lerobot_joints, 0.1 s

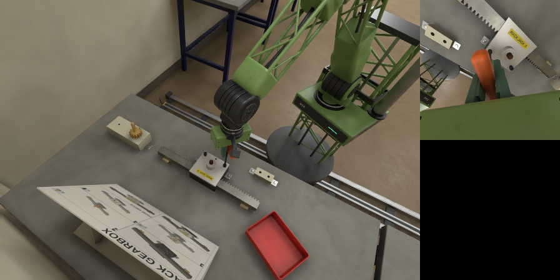R joints -5 30 103 1 47 108, 811 71 126, 0 1 -100, 97 -23 0, 17. Torso joints 537. Base. Camera 1103 368 763, -35 -48 -81, -84 55 4
{"j1.pos": -5.3, "j2.pos": 29.7, "j3.pos": 102.8, "j4.pos": 0.6, "j5.pos": 47.2, "j6.pos": 108.4, "grip.pos": 16, "t1.pos": 537.4, "forward.pos": 0.0, "left.pos": 0.0, "turn_left.pos": 0.0}

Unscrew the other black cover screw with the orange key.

{"j1.pos": -5.2, "j2.pos": 29.8, "j3.pos": 102.7, "j4.pos": 0.7, "j5.pos": 47.3, "j6.pos": 89.3, "grip.pos": 0, "t1.pos": 537.3, "forward.pos": 0.0, "left.pos": -0.1, "turn_left.pos": 0.0}
